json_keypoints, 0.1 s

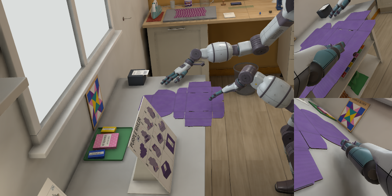R 785 -285 789, 24 18 -95, 77 57 30, 35, tips 73 128 92, 37 177 119, 6 189 126. L 445 106 855, -4 3 -100, -86 50 5, 35, tips 72 -128 92, 38 -177 120, 7 -189 126. Base. Camera 580 1923 1941, 17 -86 -48, -98 -13 -11
{"right": {"points": [756.4, -306.9, 903.7, 763.5, -300.7, 781.0, 805.7, -269.2, 797.4], "thumb": [72.6, 127.6, 91.7], "index": [37.3, 177.1, 119.2], "middle": [6.3, 189.3, 125.7]}, "left": {"points": [450.3, 101.9, 974.4, 421.3, 119.7, 856.1, 468.8, 92.2, 853.0], "thumb": [72.0, -127.8, 91.7], "index": [37.6, -177.4, 119.6], "middle": [6.7, -189.0, 126.2]}, "base": [0.0, 0.0, 0.000]}

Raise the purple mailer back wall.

{"right": {"points": [757.7, -303.2, 883.2, 770.1, -294.5, 761.1, 811.8, -263.8, 779.9], "thumb": [72.7, 127.6, 91.7], "index": [37.4, 176.8, 119.9], "middle": [5.9, 189.5, 126.4]}, "left": {"points": [403.7, 89.4, 955.5, 380.8, 104.1, 835.5, 427.4, 75.4, 835.6], "index": [38.0, -177.4, 118.9], "middle": [6.6, -189.0, 126.1]}, "base": [0.0, -0.1, 0.000]}
